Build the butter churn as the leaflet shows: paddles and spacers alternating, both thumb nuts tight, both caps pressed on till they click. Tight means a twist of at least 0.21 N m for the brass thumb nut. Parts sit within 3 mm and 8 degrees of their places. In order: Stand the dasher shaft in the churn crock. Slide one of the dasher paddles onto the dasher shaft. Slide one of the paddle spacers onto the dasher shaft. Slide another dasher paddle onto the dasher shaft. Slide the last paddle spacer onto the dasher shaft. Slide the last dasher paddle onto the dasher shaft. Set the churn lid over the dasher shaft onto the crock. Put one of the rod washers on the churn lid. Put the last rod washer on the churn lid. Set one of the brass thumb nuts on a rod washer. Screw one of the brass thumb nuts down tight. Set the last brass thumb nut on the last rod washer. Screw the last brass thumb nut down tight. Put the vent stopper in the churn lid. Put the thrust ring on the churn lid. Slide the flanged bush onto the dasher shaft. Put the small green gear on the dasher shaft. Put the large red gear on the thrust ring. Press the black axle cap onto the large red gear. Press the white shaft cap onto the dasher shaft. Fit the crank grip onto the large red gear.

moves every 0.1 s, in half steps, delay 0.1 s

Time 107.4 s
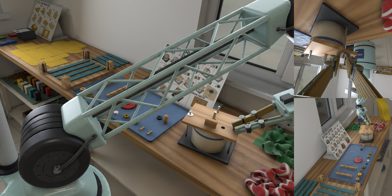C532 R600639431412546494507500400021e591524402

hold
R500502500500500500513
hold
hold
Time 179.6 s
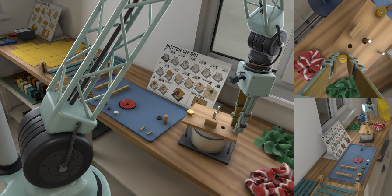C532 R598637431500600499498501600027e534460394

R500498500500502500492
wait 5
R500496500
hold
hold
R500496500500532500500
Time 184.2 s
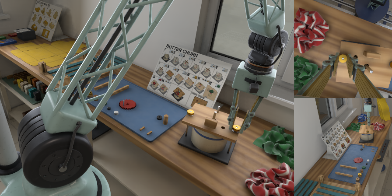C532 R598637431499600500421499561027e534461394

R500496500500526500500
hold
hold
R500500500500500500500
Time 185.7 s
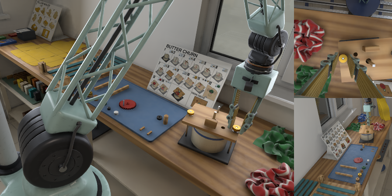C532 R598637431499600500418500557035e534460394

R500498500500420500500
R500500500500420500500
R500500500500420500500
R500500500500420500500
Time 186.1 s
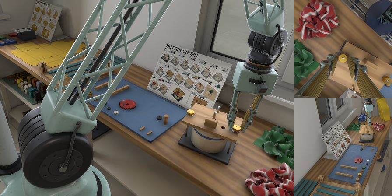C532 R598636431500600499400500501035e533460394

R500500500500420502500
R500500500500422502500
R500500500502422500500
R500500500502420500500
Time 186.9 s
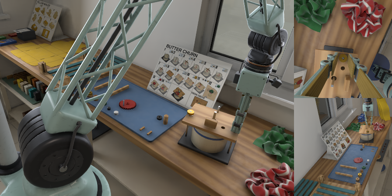C532 R598636431500600500463500407035e533460394

R500500502500420500500
R498500500500422500500
R500500500500422500500
R502500500500420500500
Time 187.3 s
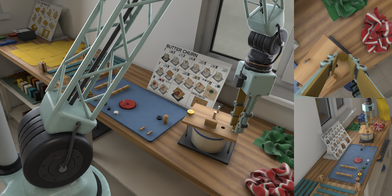C532 R597636431499600499515500401035e533460394

R500498498500420500500
R500500500500420500500
R500502500500420502500
R500500500500422502500
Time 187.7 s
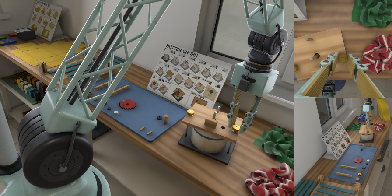C532 R598636431500600499574500433035e534460394

R500500500502422500500
R500500500502420500500
R500498500500420500500
R500500500500422500500
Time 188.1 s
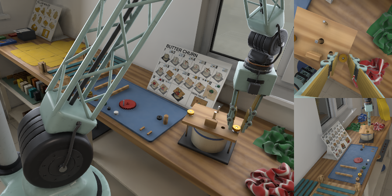C532 R598636431500600500599500487035e533460394

R500500500500422500500
R500500500500420500500
R500500500500420500500
R500500500500422502500
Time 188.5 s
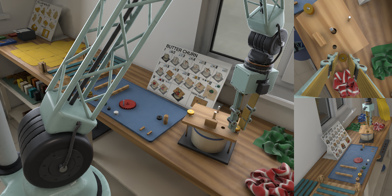C532 R598636431500600499589501546035e533460394

R500500500500422502500
R500500500500420500500
R500498500502420500500
R500500500502422500500
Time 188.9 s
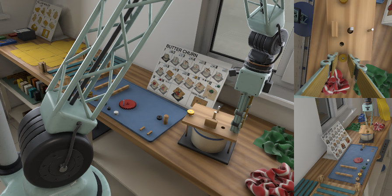C532 R598636431500600499547501588035e533460394

R500500500500422500500
R500500500500438500500
R500500500500470500500
hold
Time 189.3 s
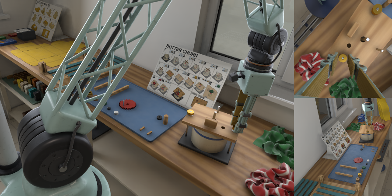C532 R598636431500600500499500600035e533460394

hold
R500500500500502500487
hold
hold
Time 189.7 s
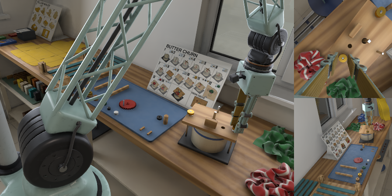C532 R598636431500600499499501600035e533460394

hold
hold
hold
R500500500500500500492
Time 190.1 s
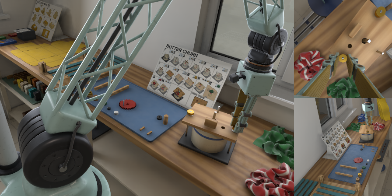C532 R598636431500600499499501600027e533460394

hold
hold
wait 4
R500502500500534500500
R500502500500566500500
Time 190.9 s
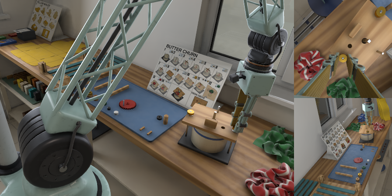C532 R598636431500600500501500600027e533460394

R500502500500580500500
R500502500500580500500
R500502500500580500500
R500502500498580500500
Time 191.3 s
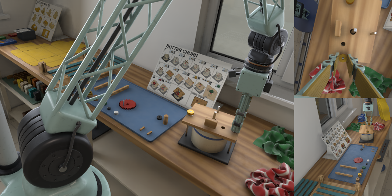C532 R598636431499600500563500577027e533460394

R500502500498580500500
R500500500500578500500
R500500500500578500500
R500500500498580500500
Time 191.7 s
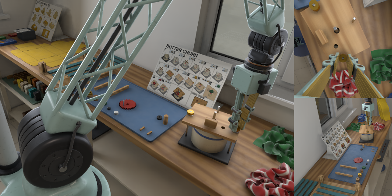C532 R598636431499600500596501528027e534460394

R500500500498580500500
R500500500500578500500
R500500500500580500500
R500500500500580498500
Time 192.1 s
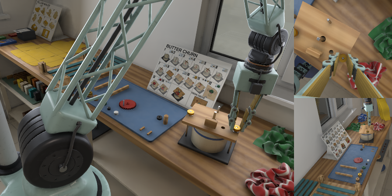C532 R598636431499600499595501468027e534460394

R500500500500580498500
R500500500500578500500
R500500500500578500500
R500500500500580500500
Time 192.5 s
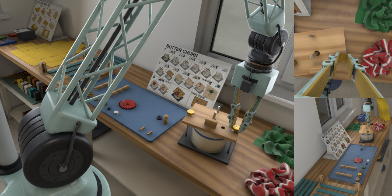C532 R598636431500600500560500420027e534460394

R500500500498580500500
R500500500498580500500
R498500500500580500500
R498500500500578498500
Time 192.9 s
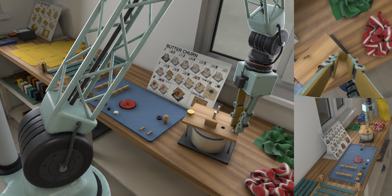C532 R598636431499600500503500400027e534460394

R498500500500578500500
R500500500500580500500
R500500500500580500500
R498500500500580500500
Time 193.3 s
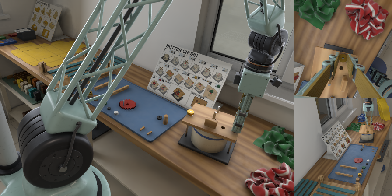C532 R598636431500600499446499416027e533460394

R500500500500578500500
R500500500500578500500
R500500502500580500500
R500500502500580500500
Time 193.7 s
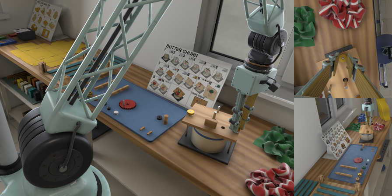C532 R598636431500600500408499461027e534460394

R500500502500580500500
R500500500500578500500
R500500502500578500500
R500500502500580500500
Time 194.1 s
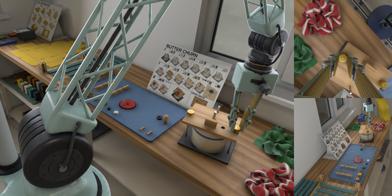C532 R598636431499600500402499520027e534460394

R500500502500580500500
R500500502500580498500
R500500502500558498500
R500500502500526500500
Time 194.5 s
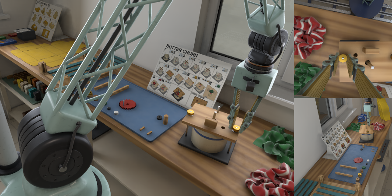C532 R598636431500600500427500568027e534460394

hold
hold
R500498502500498500510
R500498502500498500508
hold
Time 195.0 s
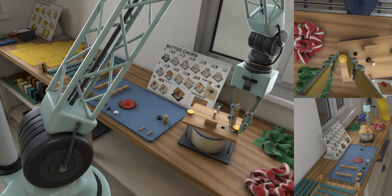C532 R598636431499600500429500570028e534460394

R500500500
R500502498500492500500
R500500498500462500500
R500500500500434500500
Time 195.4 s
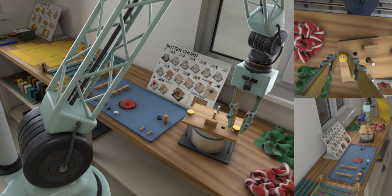C532 R598636431499600500425500566035e534460394

R500500500500422500500
R500500500500420500500
R500500500500420500500
R500500500500420500500
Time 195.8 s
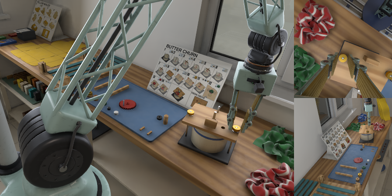C532 R598636431500600499401500513035e533460394

R500502500500420502500
R500500500500422502500
R502500500500422500500
R500500500502420500500
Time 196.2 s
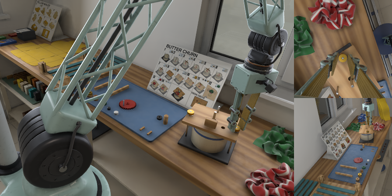C532 R598636431499600499411499455035e534460394

R500500500502420500500
R500500500500420500500
R500500500500420500500
R500500500500422502500
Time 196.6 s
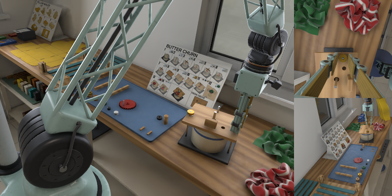C532 R598636431500600500453500412035e533460394

R500500500500422502500
R500500500500420500500
R500500500500420500500
R500500500500422500500
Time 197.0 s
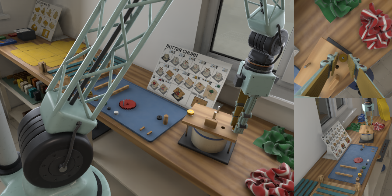C532 R598636431499600500511500401035e534460394

R500500500500422500500
R500500500500420500500
R500500500500420500500
R500502500500420500500
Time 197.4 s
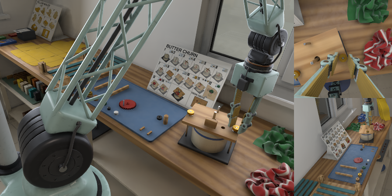C532 R598636431500600499566500425035e534460394

R500500500500422502500
R500500500500422502500
R500500500502420500500
R500500500502420500500
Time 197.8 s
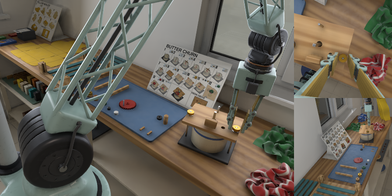C532 R598636431499600499595501468035e534460394

R500500500500422500500
R500502500500422500500
R500500500500420500500
R500500500500420500500
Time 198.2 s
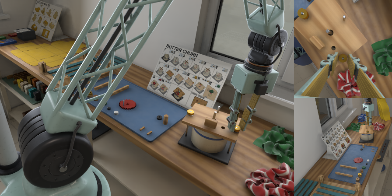C532 R598637431500600500594501534035e534460394

R500500500500420500500
R500500500500422500500
R500500500500422502500
R500500500500420502500
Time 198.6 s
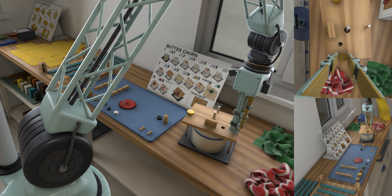C532 R598637431500600499564501577035e534460394

R500500500502420500500
R500500500502422500500
R500500500500446500500
R500500500500478500500
